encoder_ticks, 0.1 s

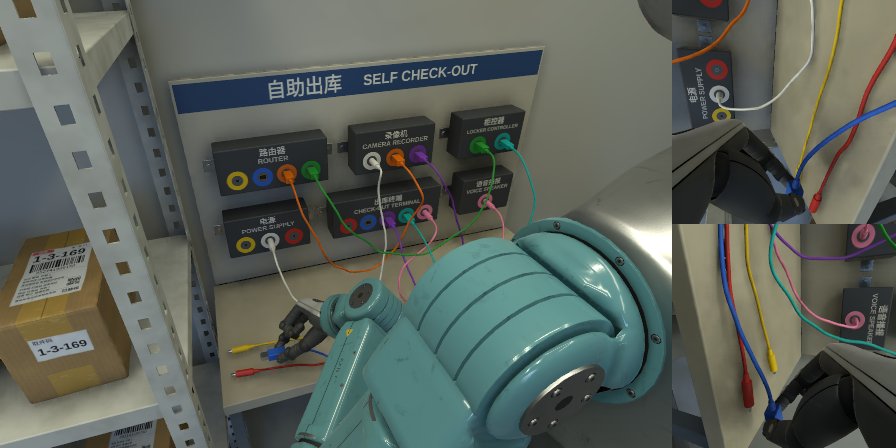R joints 5 25 -42 128 -39 -100 18, 366 -262 46, 4 -69 -72, 100 6 0, 4, tips 15 34 124, 16 60 125, 7 45 62. L joints 11 31 -33 125 -25 -93 14, 426 314 61, 6 69 -72, -99 10 1, 3, tips 14 -34 125, 15 -60 126, 7 -45 63. Torso joints 284. Base. Camera -62 400 625, 78 -30 -54, -38 -93 -2
2102,2337,1568,3507,1601,911,2251,4,15,34,124,16,60,125,7,45,62,2171,2406,1672,3465,1760,987,2204,3,14,-34,125,15,-60,126,7,-45,63,284,0,0,2048

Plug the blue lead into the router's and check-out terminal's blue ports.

2126,2348,1556,3553,1647,920,2183,0,16,40,121,17,53,123,7,45,62,2261,2366,1666,3491,1787,871,2117,0,15,-46,122,17,-47,122,7,-44,63,285,0,0,2048
